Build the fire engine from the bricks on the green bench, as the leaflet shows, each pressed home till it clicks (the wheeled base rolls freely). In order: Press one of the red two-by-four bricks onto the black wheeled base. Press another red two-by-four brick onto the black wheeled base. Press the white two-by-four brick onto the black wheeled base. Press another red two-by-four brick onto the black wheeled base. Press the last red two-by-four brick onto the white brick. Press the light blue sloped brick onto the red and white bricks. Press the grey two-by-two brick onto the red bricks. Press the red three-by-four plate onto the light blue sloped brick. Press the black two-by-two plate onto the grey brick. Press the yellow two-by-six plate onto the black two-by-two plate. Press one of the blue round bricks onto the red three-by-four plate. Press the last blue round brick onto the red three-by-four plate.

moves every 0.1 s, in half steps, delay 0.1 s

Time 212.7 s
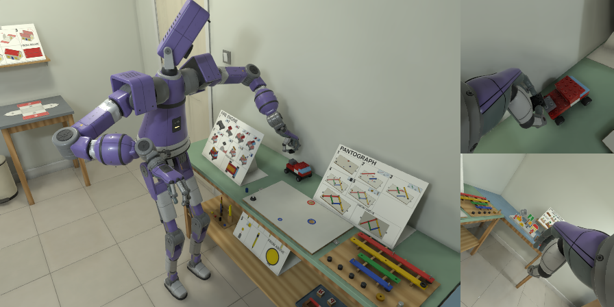C529 R463671480523591466570460440042t515518624i524575625m506576625r490540566e360634518 L590718649504599484412496452016t518475607i518433608m506455562r490456555e532626694

L507532497499488494500t499497498i500506498
Lt499499499i500504499
L500504500t499500499i500503499m500500502r500501502
L498502500500500498500m500501503
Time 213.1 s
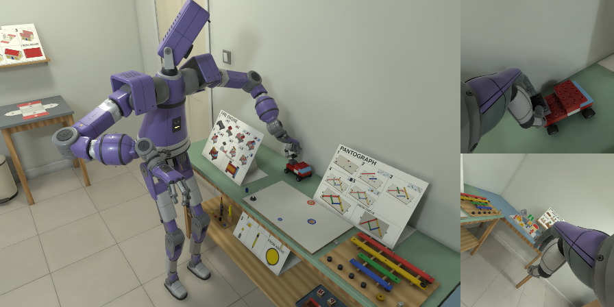C529 R463671480523591466570460440042t515518624i524575625m506576625r490540566e360634518 L592723648510598484416499445016t518475607i517433608m506455563r490456555e533630691

Lm500501503r500501503
Lr500501502
hold
hold
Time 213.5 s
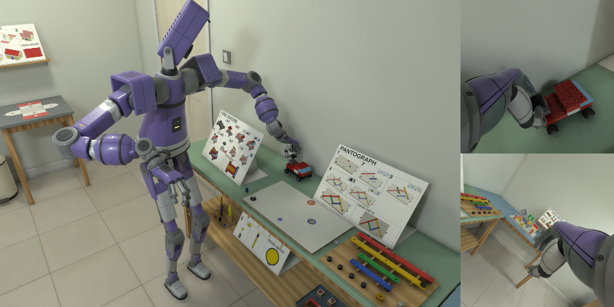C529 R463671480523591466570460440042t515518624i524575625m506576625r490540566e360634518 L591723648511598484416500445016t517476606i517433607m506456566r490458559e533630691

L500508500500502502500
L500518498
L500522498500502500500
L500518500
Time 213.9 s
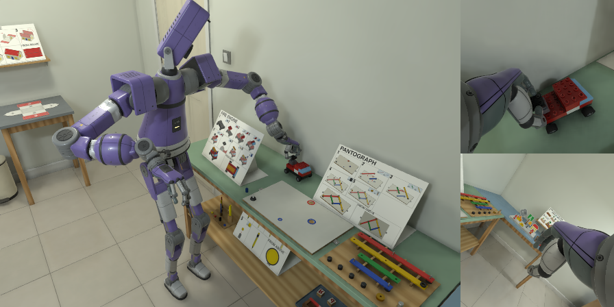C529 R463671480523591466570460440042t515518624i524575625m506576625r490540566e360634518 L592726648510598484416500446016t517476606i517433607m506456566r490458559e533632690

L498512500
L500508500
L502504502500498500500
L502504502500496500500
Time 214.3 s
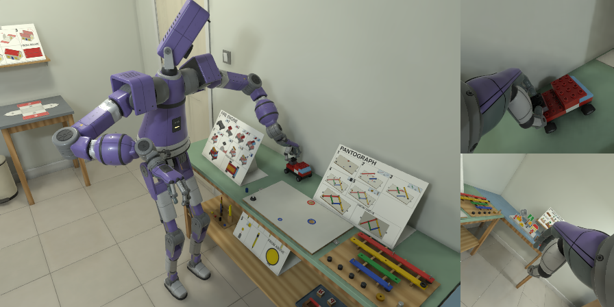C529 R463671480523591466570460440042t515518624i524575625m506576625r490540566e360634518 L591728647510598483416500446016t517476606i517433607m506456566r490458559e533633690

L500504500t499498499m500500501
L498502498i501504499m500499500
L500502500502506500500t500497499m500500499r500499499
L502502500500510500500t500497499i501505499m500500498r500499498
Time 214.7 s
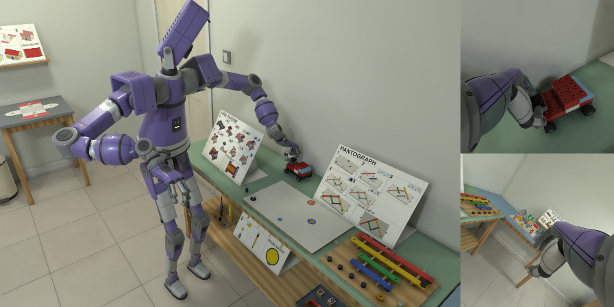C529 R463671480523591466570460440042t515518624i524575625m506576625r490540566e360634518 L591728647510598484416500446016t517475606i518433608m506455566r490458559e533633690

L500502502500506500500t500496498i501506498m500500498
L500504502500500500500t499496498m500499498r500500498
L500504500500498500500
L502504500500496500500
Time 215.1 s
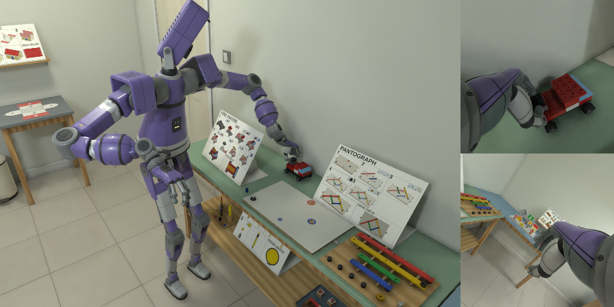C529 R463671480523591466570460440042t515518624i524575625m506576625r490540566e360634518 L591728647510598483415500448016t518475606i518433608m506455563r490457556e533633690

hold
hold
hold
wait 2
L500508502t499492497i501510496
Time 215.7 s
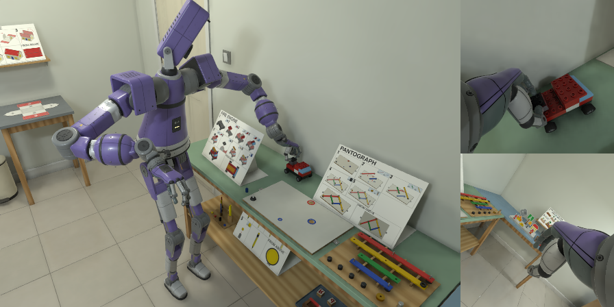C529 R463671480523591466570460440042t515518624i524575625m506576625r490540566e360634518 L591728647510598483415500447016t518475606i518433608m506455563r490457556e533633690

L498512502t500488496i502514494
L497514503
L495514503t500486495i502514495
L495516503
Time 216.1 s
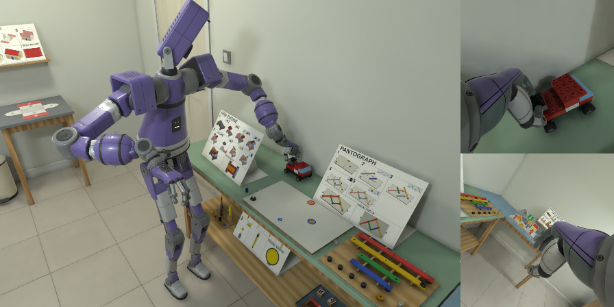C529 R463671480523591466570460440042t515518624i524575625m506576625r490540566e360634518 L591729648511598483415500447015t518475606i517434607m506455563r490457556e533633690

L496518501
hold
hold
hold
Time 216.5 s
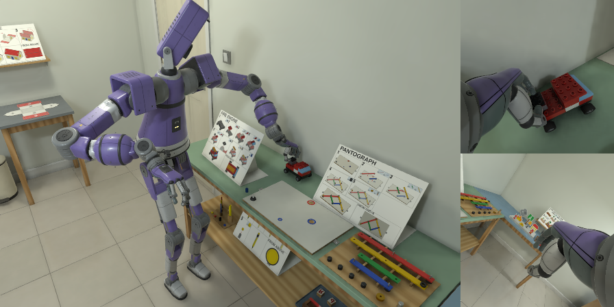C529 R463671480523591466570460440042t515518624i524575625m506576625r490540566e360634518 L591729648511598483415500447015t518474605i517433607m506455563r490457556e533633690

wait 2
L500508500t500493498i501508497
L500500500t500501500i500501500
L502500500i500499500
Lt500502500i500499500
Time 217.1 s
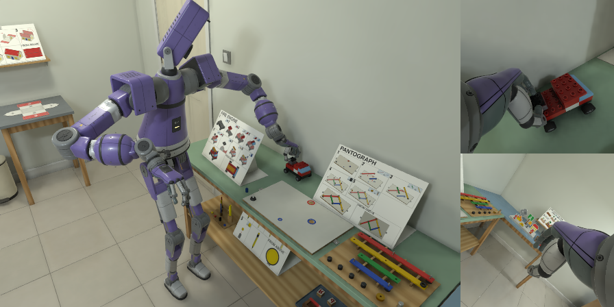C529 R463671480523591466570460440042t515518624i524575625m506576625r490540566e360634518 L591729648510598484415500447016t518475606i517433607m506455563r490457556e533633690

Lt500502500i500498500
Lt500503500i500497500
Lt499505500i499494500m500501504r500501504
Lt499503500m500500506r500501505
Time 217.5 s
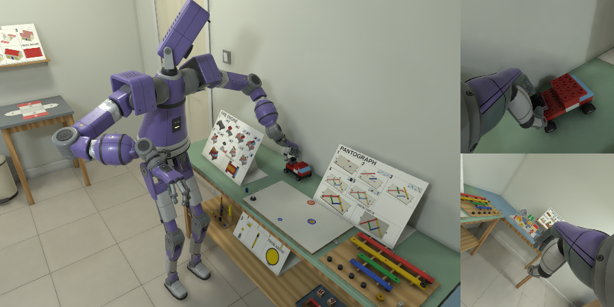C529 R463670480523591466570460440042t515518624i524575625m506576625r490540566e360634518 L591729648510598484415500447021t518478606i517430607m506455563r490457556e533633690

Lm500500506r500501505
Lt499500501m500500506r500501505
Lm500501505r500501505
hold
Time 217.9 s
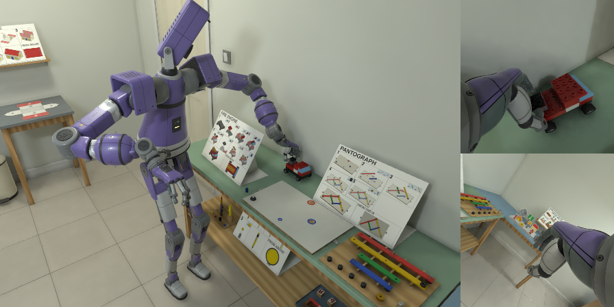C529 R463670480523591466570460440042t515518624i524575625m506576625r490540566e360634518 L591729648510598484415500447025t517480606i516426607m506456571r490459563e533633690

hold
L500492500
L500484500m500500501
L500484500
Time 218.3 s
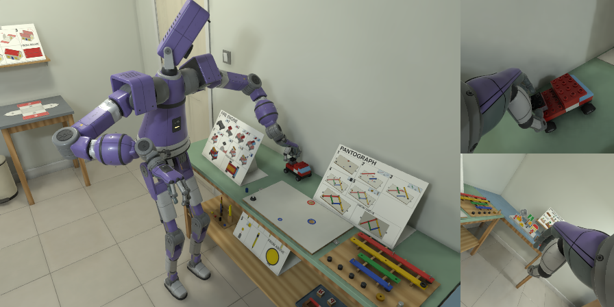C529 R463671480523591466570460440042t515518624i524575625m506576625r490540566e360634518 L591728648510598484415500447025t516480607i516426607m506456574r490460566e533632691

L500490500t500497500i500502501
L503494497t501494500i501504501
L506498493i501505500
L504500493i501505500
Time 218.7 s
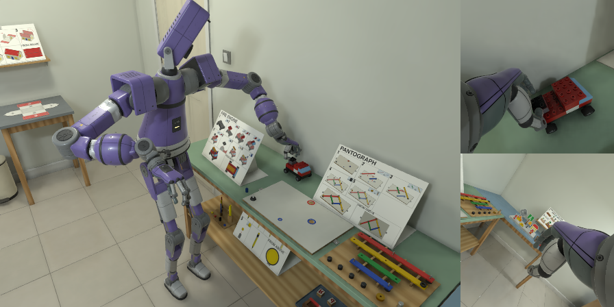C529 R463671480523591466570460440042t515518624i524575625m506576625r490540566e360634518 L591726648510598484415500447021t516478607i517427608m506456574r490460566e533631691

Li500505500
L500500498t500499500i500505500
Lt500498500i500505500
Lt500497500i500505500
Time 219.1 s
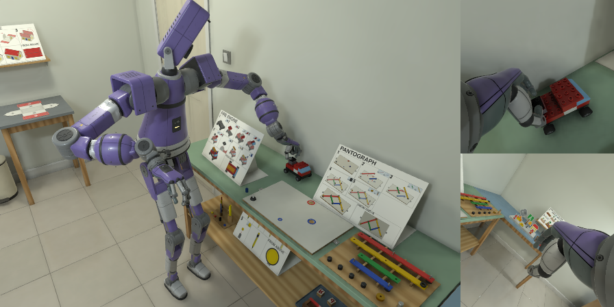C529 R463671480523591466570460440042t515518624i524575625m506576625r490540566e360634518 L592726647510598484415500447013t517474607i517435608m506456574r490460566e533632690

Lt501497500i501505500
Lt501497500i501505500
Lt500497500i500505500
L500504500t500496500i500504500
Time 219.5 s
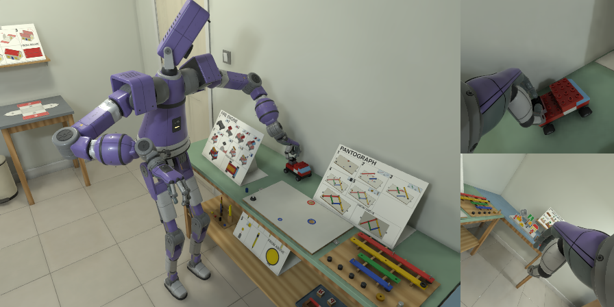C529 R463671480523591466570460440042t515518624i524575625m506576625r490540566e360634518 L592726647510598484415500447007t518470607i518441608m506456574r490460566e533632690

L500506500t500496500
L498508500t500496500
L498512500t500496499
L496514501
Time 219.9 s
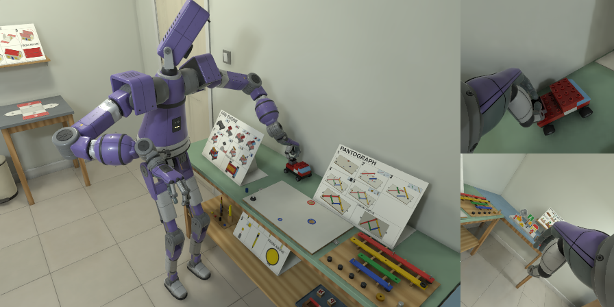C529 R463671480523591466570460440042t515518624i524575625m506576625r490540566e360634518 L592726647511598484415500447001t518466607i519443607m506456574r490460566e533632690

L496514501t500500499i500502499m500500499
L495516503t500496498i501506497m500500497r500500498
L494518501t501492496i502510495r500500497
L492518500m500500497
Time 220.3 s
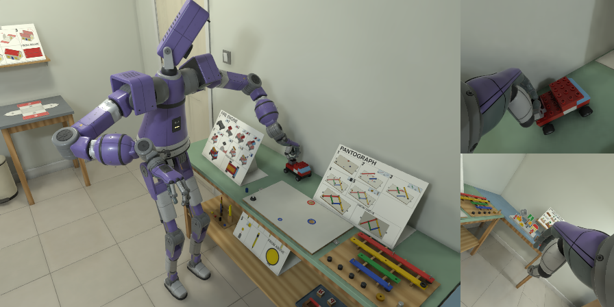C529 R463671480523591466570460440042t515518624i524575625m506576625r490540566e360634518 L592727647511598484415500447000t518461603i519447604m506456572r490459564e533633690

L493520503i501505499m500500497r500500497
L493522503m500500497r500500497
L491524502502500502500t500496499i500504500m500500497
Lm500500497r500499497
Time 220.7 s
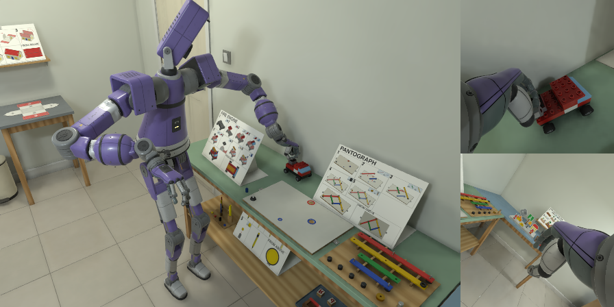C529 R463671480523591466570460440042t515518624i524575625m506576625r490540566e360634518 L591728647511598483415501447000t519460602i521449603m506456569r490459561e533633690

Lt500496500m500500497
Li500503501m500500497r500499497
Lm500500497
L496518499m500499498r500499498
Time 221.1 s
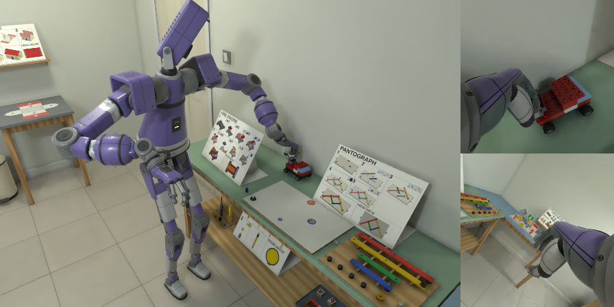C529 R463671480523591466570460440042t515518624i524575625m506576625r490540566e360634518 L591728648511598484415501447000t518460602i520449603m506456565r490458558e533633690

L498510500t500497500
L498508500m500499499r500499499
L500504500
L500496502t500498500i500501501
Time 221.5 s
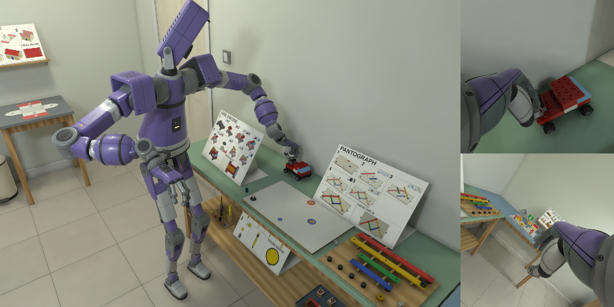C529 R463671480523591466570460440042t515518624i524575625m506576625r490540566e360634518 L591728648510598484415500447000t518460603i520449604m506455563r490457556e533633690

L500488502t500499500i500500501
L502488500t500499501i500499501
Lt499502502i499495502m500501508r500502507
hold
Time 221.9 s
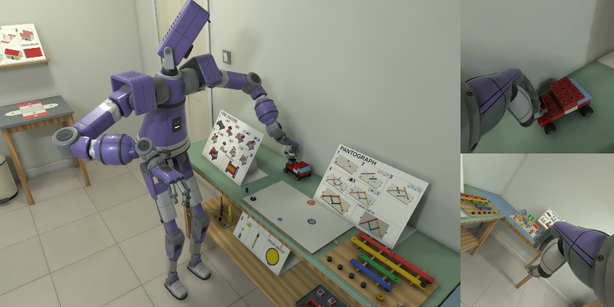C529 R463670480523591466570460440042t515518624i524575625m506576625r490540566e360634518 L591726648510598484415500447000t518461605i519448606m506455563r490457556e533631691

Lr500501506
Lr500501505
R500500500 L500500500t500502500i500499500m500500502
L498488502t500507500i499493500
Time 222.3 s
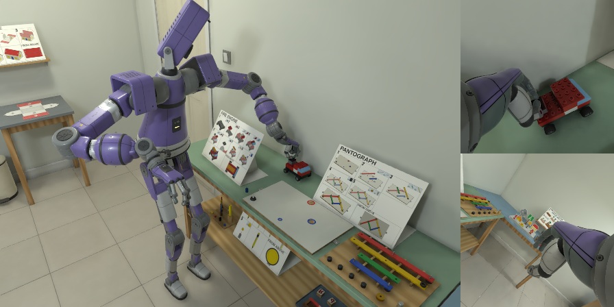C529 R463670480523591466570460440042t515518624i524575625m506576625r490540566e360634518 L591726648510598484415500447000t517462606i519443608m507456570r490460565e533631691

L495474505500502500500t500512501i499488500m500500502
L481462520500506502500t499515501i498484500m500500502
L463458537499512504500t499511501
L447460554500518510500t499507501m500500502
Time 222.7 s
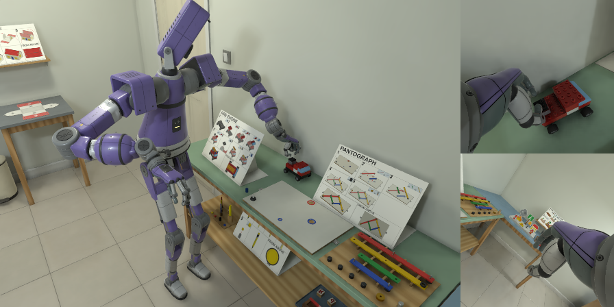C529 R463670480523591466570460440042t515518624i524575625m506576625r490540566e360634518 L588719651509598483414499449019t517476607i517429608m507456573r490460566e530623697

L437472564500524516500t500503500
L431488571499530522500t500501499
L431504571498536528500
L433522571497538532500
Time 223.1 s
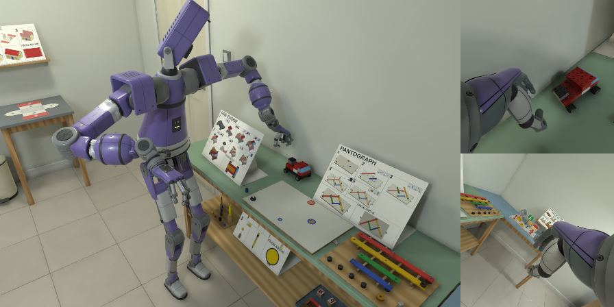C529 R463670480523591466570460440042t515518624i524575625m506576625r490540566e360634518 L574715664493598483406488467025t516480607i516425608m507456575r490460566e524606705

L437536570495536532500
L445542564492530527500
L455540556491524521500
L456542552492522517500
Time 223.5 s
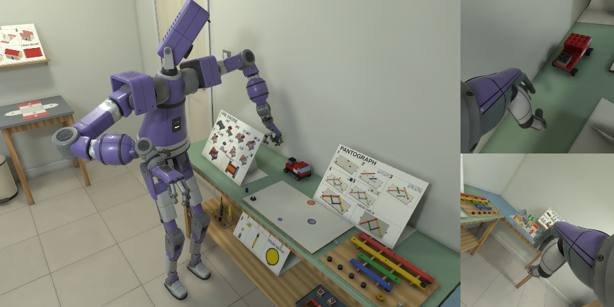C529 R463670480523591466570460440042t515518624i524575625m506576625r490540566e360634518 L561722679469594484406467492025t516480606i516425608m507456575r490460566e524603704

L454542557492518510500
L447546570490516506500e506530499
L442542577490514500500e497534505
L441536581490510492500
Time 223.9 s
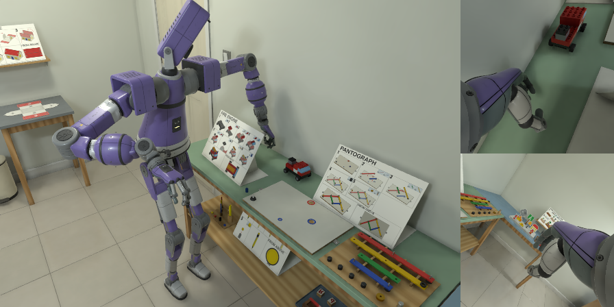C529 R463671480523591466570460440042t515518624i524575625m506576625r490540566e360634518 L550731692460590482408460506025t516480606i516425608m507456575r490460566e526609703

L440526585489506483500
L438522587491502477500
L437512588490498473500
L437508588490494469500
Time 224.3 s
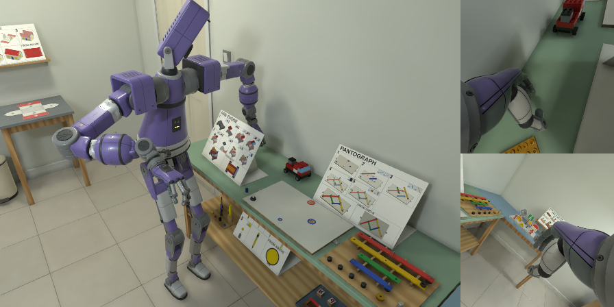C529 R463670480523591466570460440042t515518624i524575625m506576625r490540566e360634518 L537736710471593476404474512025t516480606i516425608m507456575r490460566e523618706

L443504580490492469500
L448504568492492472500
L461510549493494478500
L475514529495496485500
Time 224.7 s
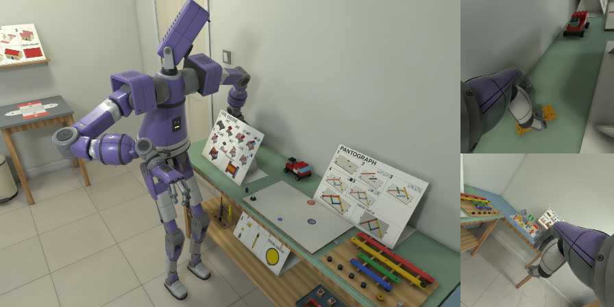C529 R463670480523591466570460440042t515518624i524575625m506576625r490540566e360634518 L527737727493595469400495509025t516480606i516425608m507456575r490460566e514632709

L486512515
hold
L500502500500498500500
hold
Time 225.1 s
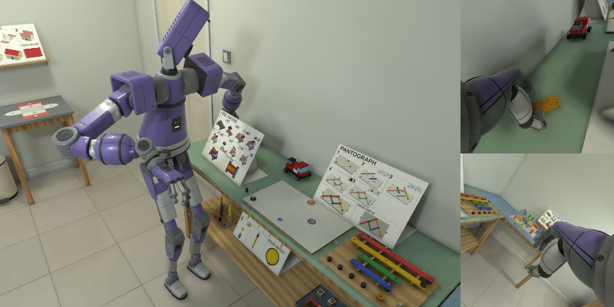C529 R463670480523591466570460440042t515518624i524575625m506576625r490540566e360634518 L525739729498595468400500507025t516480606i516425608m507456575r490460566e512636709

hold
hold
L498512498500498500500
L497524495
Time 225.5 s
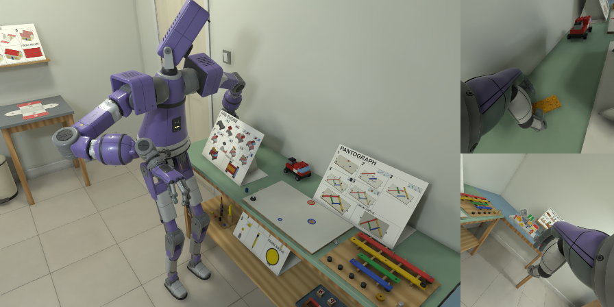C529 R463670480523591466570460440042t515518624i524575625m506576625r490540566e360634518 L524739729498595468400500507025t516480606i516425608m507456575r490460566e511637709

L497528495500498500500
L500526498500498500500
L500522500
L500518500t500498500i500503500
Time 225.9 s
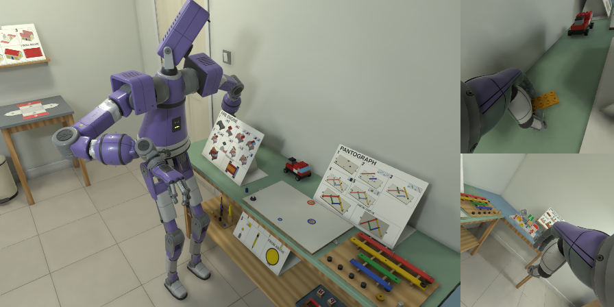C529 R463670480523591466570460440042t515518624i524575625m506576625r490540566e360634518 L524745729498594467400500505025t516480606i516425608m507456575r490460566e508642709

L500512500t501496500i501505500
L500508500i501505500
Li500505500
L500506500i500505500
